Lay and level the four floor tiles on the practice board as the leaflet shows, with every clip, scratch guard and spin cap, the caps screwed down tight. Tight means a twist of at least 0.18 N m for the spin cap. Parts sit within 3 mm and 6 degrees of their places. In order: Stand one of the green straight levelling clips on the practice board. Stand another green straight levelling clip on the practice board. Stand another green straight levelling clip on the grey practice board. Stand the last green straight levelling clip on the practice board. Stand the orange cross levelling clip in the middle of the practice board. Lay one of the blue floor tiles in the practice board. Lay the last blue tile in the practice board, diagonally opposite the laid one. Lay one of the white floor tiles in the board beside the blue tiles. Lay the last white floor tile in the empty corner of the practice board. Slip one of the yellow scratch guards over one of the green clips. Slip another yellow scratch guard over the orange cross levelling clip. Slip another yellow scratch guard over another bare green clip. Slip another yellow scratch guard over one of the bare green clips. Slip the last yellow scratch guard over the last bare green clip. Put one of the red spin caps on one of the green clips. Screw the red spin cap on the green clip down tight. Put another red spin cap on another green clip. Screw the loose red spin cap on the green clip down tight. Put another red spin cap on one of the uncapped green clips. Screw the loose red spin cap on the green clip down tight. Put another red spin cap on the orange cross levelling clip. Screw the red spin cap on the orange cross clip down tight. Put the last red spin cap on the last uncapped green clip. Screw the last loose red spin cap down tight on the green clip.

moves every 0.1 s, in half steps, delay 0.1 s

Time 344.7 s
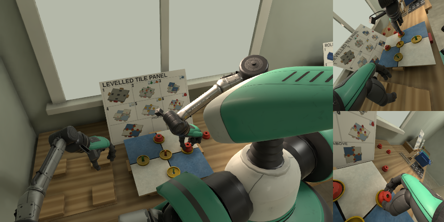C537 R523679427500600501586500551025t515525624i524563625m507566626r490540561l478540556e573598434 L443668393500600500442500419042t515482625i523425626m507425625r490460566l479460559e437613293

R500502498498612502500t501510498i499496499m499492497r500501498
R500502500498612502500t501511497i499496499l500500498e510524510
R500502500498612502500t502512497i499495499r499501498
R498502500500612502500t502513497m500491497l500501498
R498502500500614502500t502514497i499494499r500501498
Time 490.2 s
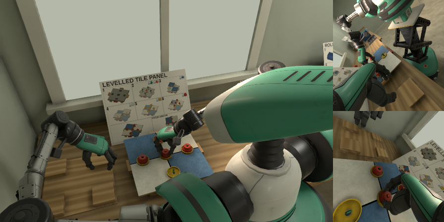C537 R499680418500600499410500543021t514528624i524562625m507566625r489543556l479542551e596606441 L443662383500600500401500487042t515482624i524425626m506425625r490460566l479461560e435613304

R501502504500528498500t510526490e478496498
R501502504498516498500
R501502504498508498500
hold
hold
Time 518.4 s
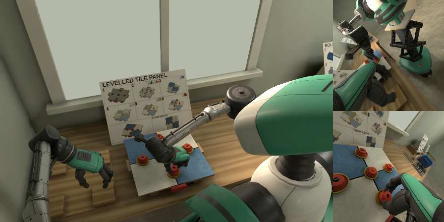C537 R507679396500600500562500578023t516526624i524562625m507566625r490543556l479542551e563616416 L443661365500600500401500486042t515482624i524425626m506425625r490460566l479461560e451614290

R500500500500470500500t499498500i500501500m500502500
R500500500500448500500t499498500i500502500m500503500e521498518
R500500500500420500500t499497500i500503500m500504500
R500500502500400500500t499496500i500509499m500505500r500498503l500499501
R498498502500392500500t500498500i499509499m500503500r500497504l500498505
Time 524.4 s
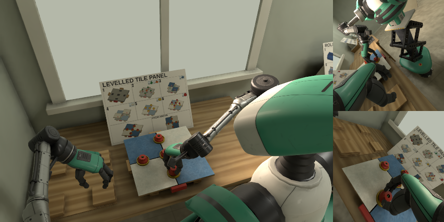C537 R506679396500600498450501587024t516527624i524564626m506568626r490542556l478542552e581615428 L443661365500600500401500486042t515482624i524425626m506425625r490460566l479461560e451614290

R504500499502610498500e415484446
R504500499502610498500e425458444
R504498499500612500500e440502453
R504498499500602500500t499515496i498490497r500501499l500500499
R504500499500562500500
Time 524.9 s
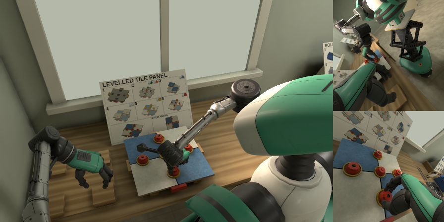C537 R507680396499600500547501588024t517527624i524564625m506568626r490543556l478542552e564616417 L443661365500600500401500486042t515482624i524425626m506425625r490460566l479461560e451614290

Re491502492
hold
hold
R502498498500500500500
Rt498515496
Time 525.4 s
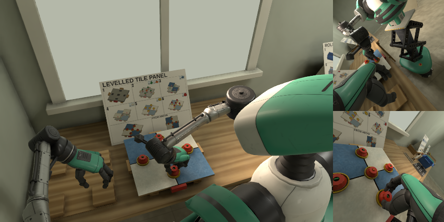C537 R507680396500600500562500578024t517526624i524563625m506567626r490543556l478542551e563616415 L443661365500600500401500486042t515482624i524425626m506425625r490460566l479461560e451614290

hold
hold
R502500498498492502500t498512497i499494498m500493498
R502498498498486502500t499505499i500498499m500498499
R502496498498474500500t500499500i500501500m500501500
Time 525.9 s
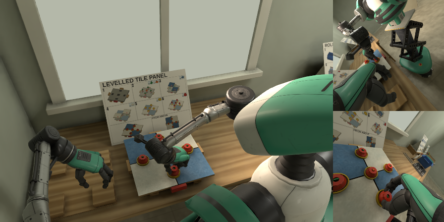C537 R507679396500600500561500580023t517526624i524562625m506566625r490543556l478542551e563616416 L443661365500600500401500486042t515482624i524425626m506425625r490460566l479461560e451614290

R500496498498460500500i500501500m500502500
R498496500500432502500t499498500i500502500m500503500e525452517
R498498502500406502500t499498500i500502500m500503500e538438524
R500498502500394500500t499495500i500505500m500504500r500499501l500500501
R500498500498392500500i500507500r500498504l501499504
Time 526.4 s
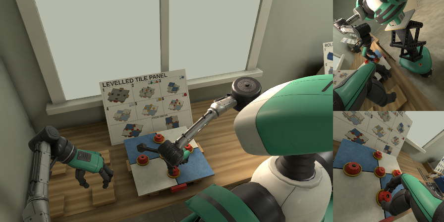C537 R507679396500600500508500600029t517523624i524566625m506569625r490543556l478542551e571606421 L443661365500600500401500486042t515482624i524425626m506425625r490460566l479461560e451614290

R500498500498390500500t499498500l500499503
R500498500500390500500t499500500r500498506l501498505
R500498498500390500500t499501500r500500504l500500503e590488538
R500498498500392502500r500500504l500501503
R500498500498394502500r500500502l500500502e585494525
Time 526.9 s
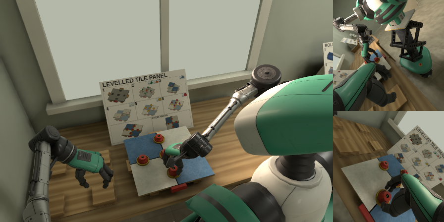C537 R507679395502600500421501561036t515521624i524572625m506572625r490541563l478540556e592603431 L443661365500600500401500486042t515482624i524425626m506425625r490460566l479461560e451614290

R500500500498396500500r500500502
R500498500498408502500r500500502e544490507
R500498500498422502500l501500501
R500498502498428502500r500499501l501500501
R498498500498430502500
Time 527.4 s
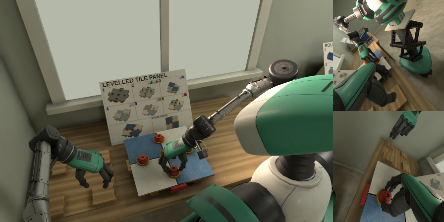C537 R507679395502600501402502483036t515521624i524572625m506572625r490541566l478540559e603601433 L443661365500600500401500486042t515482624i524425626m506425625r490460566l479461560e451615290

R498498500498430502500l500499501e505572513
R500498500498428500500e502602513
R502502500498418500500
R502504500500404500500
R500500498500394500500
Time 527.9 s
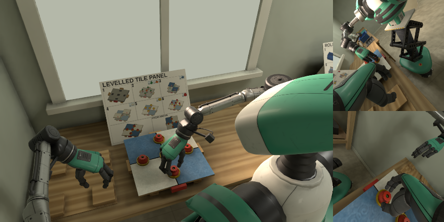C537 R507679395501600500435501424036t515521624i524572625m506572625r490540566l478539560e599620435 L443661365500600500401500486042t515482624i524425626m506425625r490460566l479461560e451614290

R500498498500390500500
R500498498500390500500e409514468
R502500500500390500500
R502500500502390498500e405484453
R500498500502390498500
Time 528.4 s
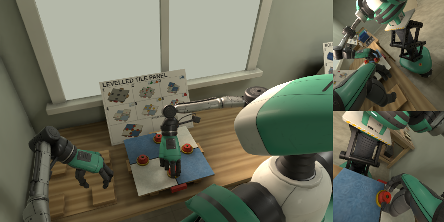C537 R507679395499600499527500404036t515521624i524572625m506572625r490540566l478539560e577624426 L443661365500600500401500486042t515482624i524425626m506425625r490460566l479461560e451614290

R500498502504390499500e421480446
R502500502504392499500
R502498502504422499500
R500498502502464498500
hold
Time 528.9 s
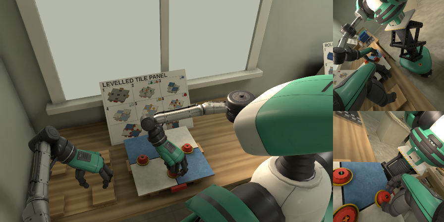C537 R507679395499600499590500456036t515521624i524572625m506572625r490540566l478539560e564622416 L443661365500600500401500486042t515482624i524425626m506425625r490460566l479461560e451614290

hold
R500500502502502500500t500501500i499499500m500499500
R498502502502504500500t500505500i499495500m500495500
R500502500502506500500
R500504500500506500500t500504500i500495500m500495500
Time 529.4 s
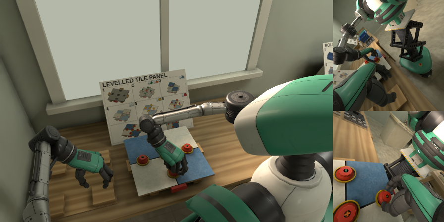C537 R507679396500600500589500455031t515524624i523569625m506569625r490540566l478539560e564622416 L443661365500600500401500486042t515482624i524425626m506425625r490460566l479461560e451614290

R500502500500508500500t500499500i500495500m500495500
R500500500500518500500i500495500m501500500
R500500500502552500500i500495500
R500502500502588500500t500501500i500499500m500499500
R500502500500606502500t501508499i500498499m499496499l501500499e569512551
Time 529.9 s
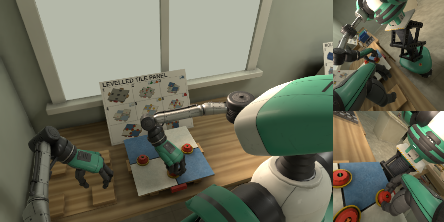C537 R507680395500600501574501432027t515523624i524563626m507567625r490540566l478539560e569624420 L443661365500600500401500486042t515482624i524425626m506425625r490460566l479461560e451614290

R500500500498610502500t501509499i500497499m499495499r500500497l501500498
R500500500500612502500l501500497e592504551
R500502500500612502500t501507498m500494498r500500497
R500502502500612502500t501508498i499496499m500493498r500501498l500501498e596490540
R500502502500610502500t501509497m500493497r500501498l500501498
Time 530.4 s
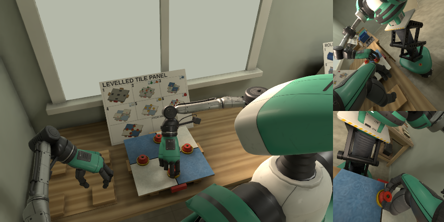C537 R507680395501600501483501401025t515525624i524563625m506567626r490540563l479539557e591624432 L443661365500600500401500486042t515482624i524425626m506425625r490460566l479461560e451614290

R499502504500606502500t501511498i499495498m500492497r500501498l500501498
R499500504500600502500e558444514
R499500504502592502500t501513497i499494498m500491497r500501497l500501498
R500500502502582502500
R502500502502576500500t502515496i498493498m499490496r500501497l500501498e511468498
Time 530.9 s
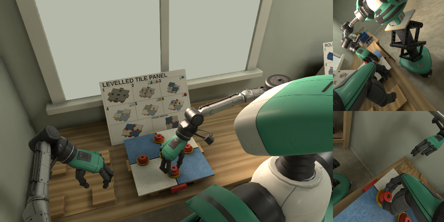C537 R507680395501600500412501452024t515526624i524563625m507567626r490541559l478541554e604612435 L443661365500600500401500486042t515482624i524425626m506425625r490460566l479461560e451615290

R502502502500576500500
R500502502500582500500
R502502502502588500500i499491497m500489495r500501498l500500499
R502500502502598500500
R502500502502606500500
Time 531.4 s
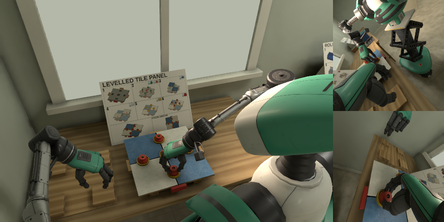C537 R506680395501600499403501523024t515526624i524563625m506567626r490542557l478541552e600612435 L443661365500600500401500486042t515482624i524425626m506425625r490460566l479461560e451614290

R502500500502612498500e411514476
R502500500502612498500
R502500500502612498500e404520460
R502500498500612498500e407516453
R504500499500612498500e413484446
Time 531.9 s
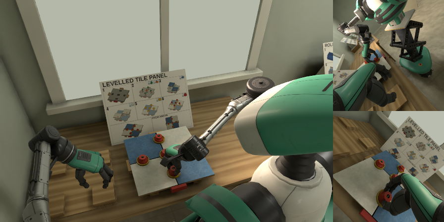C537 R506680396499600499467501594024t515526624i524562625m506567625r490543556l478541551e577617426 L443661365500600500401500486042t515482624i524425626m506425625r490460566l479461560e451615290

R504500499500612498500e422462442
R502498498500612498500
R503498496500600498500
R503500496500562498500
hold
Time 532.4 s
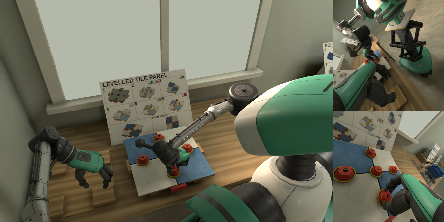C537 R507680396499600500558501582024t515526624i524562625m506567625r490543556l478541551e564617416 L443661365500600500401500486042t515482624i524425626m506425625r490460566l479461560e451614290

R502498498t501513497i498494498m500490496l500501499
Rt500510498i498495499m500492497
Rt500512498m500491497
Rt500514496i498493498m499490496
Rt500515496m499490496
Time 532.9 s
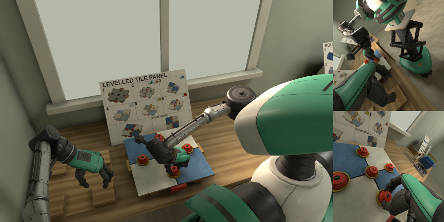C537 R507680396499600500561500579024t515526624i523563625m507566625r490543556l478542551e563617416 L443661365500600500401500486042t515482624i524425626m506425625r490460566l479461560e451614290

R500500498500498500500t500509498i499495499m500494498
R500500498500494500500t500501500i500499500m500499500
R502498498498486500500t500499500i500501500m501501500
R502494498498474500500t500498500i500502500m500502500
R500492500500456500500t499498500i500502500m500503500
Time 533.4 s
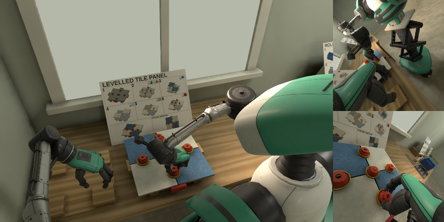C537 R507680396500600499555501584026t516524624i523564626m507566625r490543556l478542551e564616417 L443661365500600500401500486042t515482624i524425626m506425625r490460566l479461560e451614290

R498492502500426502500t500497500i500502500m500504500e527444518
R498496502500402500500t500496500i500507500m500505500r500499502l501498502e544434527
R500498500500394500500t500498500r500499504l500499503
R500500500500392500500m500502500r500497505l500499504
R500498500500392500500r500499506l501497504
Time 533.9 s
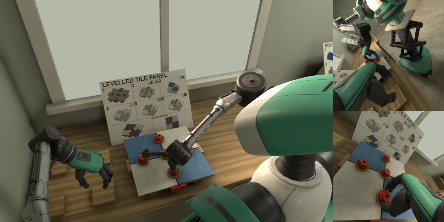C537 R507679396500600499481501598036t516521624i523571626m507572625r490541559l478541553e576605424 L443661365500600500401500486042t515482624i524425626m506425625r490460566l479461560e451614290

R500498500500392500500l501498504
R500500498500392500500r500501503l501499503e589492536
R500500500498392500500r500500502
R500498500498394500500r500500502l500500502e577498522
R502500500498400502500
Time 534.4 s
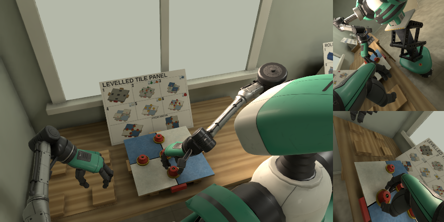C537 R507679395502600500408502539037t516521624i523572626m507573625r490540564l479539558e597603433 L443661365500600500401500486042t515482624i524425626m506425625r490460566l479461560e451614290

R500498502498414502500e538490505
R500498502498426502500
R498498502498430502500
R498498502498432500500e506544509
R498500500498432500500e502582513
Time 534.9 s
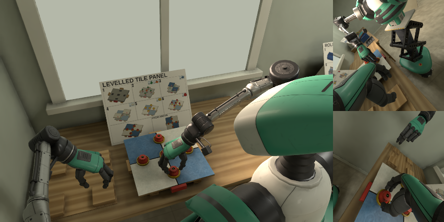C537 R507679395501600501406501466037t516521624i523572626m507573625r490541565l479539559e603605434 L443661365500600500401500486042t515482624i524425626m506425625r490460566l479461560e451614290

R502502500498428500500e494600509
R504504501498414500500
R502500500500398500500
R500498498500392500500
R500498498500390498500e410520472
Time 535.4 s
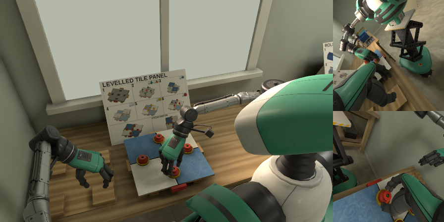C537 R507679395500600501456501410037t516521624i523572626m507573625r490541566l479539559e594624433 L443661365500600500401500486042t515482624i524425626m506425625r490460566l479461560e451614290

R500498498500390498500
R500500498500390498500e403494456
R500498500500390498500e408482449
R502498502502390498500
R502498502502392498500
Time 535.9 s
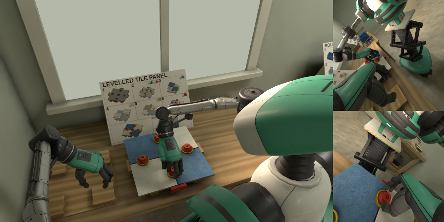C537 R507679395499600499551500414037t516521624i523572626m507573625r490541566l479539559e571623422 L443661365500600500401500486042t515482624i524425626m506425625r490460566l479461560e451614290

R500500500502398498500
R500498502504434499500
hold
hold
hold
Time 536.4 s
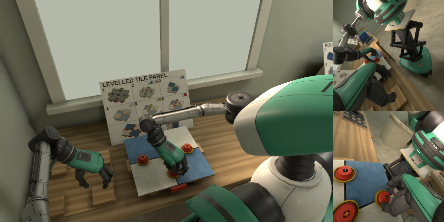C537 R507679395499600500590500456037t516521624i523572626m507573625r490541566l479539559e564622416 L443661365500600500401500486042t515482624i524425626m506425625r490460566l479461560e451614290

R500502500t499503500i500496500m500497500
R498504500500504500500t499505500i500494500m500495500
R500506500500506500500t500505500
R500506500500506500500t500505500i500494500m500495500
R500504500500508500500t500499500i500494500m500495500
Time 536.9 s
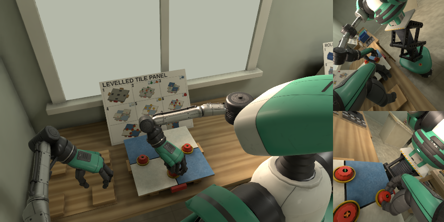C537 R507680395500600500589500454028t515525625i523567626m507568625r490541566l479539559e564623416 L443661365500600500401500486042t515482624i524425626m506425625r490460566l479461560e451614290

R500502500500516500500t500499500i500496500m500495500
R500502500502552500500t501507498i500497499m499498499e524502521
R500502500502588500500t501511497i500497498m499498498r500500498l500501498
R500502500500608502500t501510498r500500497
R500502500500612502500t501509499i499496499m500495499l501500497e583512553
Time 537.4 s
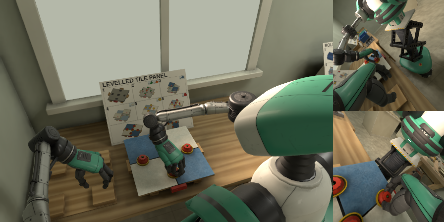C537 R507680395500600501560501420025t515525624i524563625m506567625r490541564l478539558e572625423 L443661365500600500401500486042t515482624i524425626m506425625r490460566l479461560e451614290

R500502500500612502500t501510499m500494499r500500497l501501498
R500502500500612502500t501511498i499495499m500493498l500501498e597498546
R500504502500612502500t502512497i499494498r499500497l500501498
R499504504500612502500e591480532
R499502504498606502500t502514496i499494498m500491497r500501498l500500498
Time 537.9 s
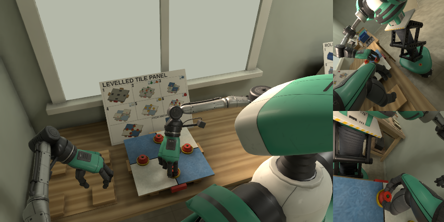C537 R507680395501600502464502407024t514526624i524563625m506567625r490541560l479541555e595624434 L443661365500600500401500486042t515482624i524425626m506425625r490460566l479461560e451614290

R500502502500598502500t502515496i499493498r500501498e558448514
R500502502500590500500t502516496i499492498m500490497l500501498
R502502502500584502500e522438500
R502504502500580500500t502517496r500501498l500501498e514470501
R502504500500582498500e504518501
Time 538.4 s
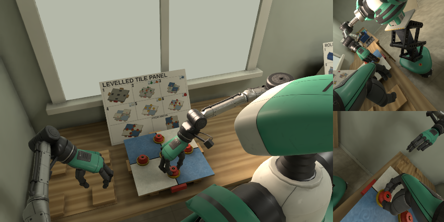C537 R506680395500600500407500463024t514526624i524563625m507567625r490541558l478542552e605612435 L443661365500600500401500486042t515482624i524425626m506425625r490460566l479461560e451615290

R502504502500588498500e494546501
R502504502502596500500
R502504502502604500500
R502504500502610500500
R502504500502612498500e409510476
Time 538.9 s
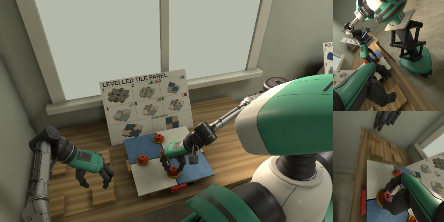C537 R506680395500600499411501545023t514527624i524563625m507567625r490542556l478542551e596620434 L443661365500600500401500486042t515482624i524425626m506425625r490460566l479461560e451614290

R502504500500612498500e397500463
R502504500500612498500
R502502498500612498500e408498451
R502502498500612498500e411464446
R502502498500612498500e422448444
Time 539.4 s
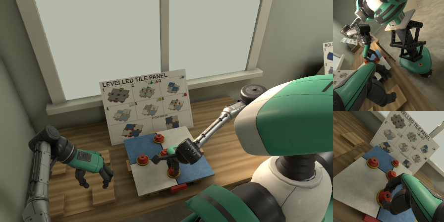C537 R507680396499600499491501600023t514527624i524563625m507567625r490542556l478542551e572618423 L443661365500600500401500486042t515482624i524425626m506425625r490460566l479461560e451614290

R502502498500612498500
R502500498500596498500e460516466
R502500498500554498500t504517495i498492497m499490496r500501499
R502500498500518500500
Rt503515496m499491497
